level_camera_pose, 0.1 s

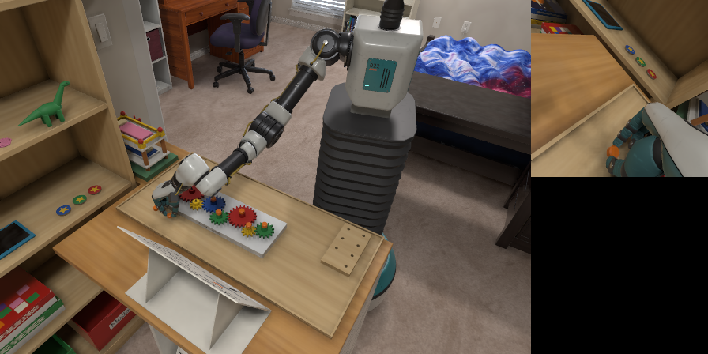R -307 853 816, 0 100 0, -97 0 24, 7, tips 15 30 125, 16 59 126, 6 43 74, -10 40 66, -21 39 59. Base. Camera 886, 1 65 76, 100 -1 0
R423713454500600500403500524007t500500500i500500500m500500500r500500500l500500500 B500500500

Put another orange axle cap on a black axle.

R425704455500600500403500524000t502513496i502488496m500500497r500500497l501501498
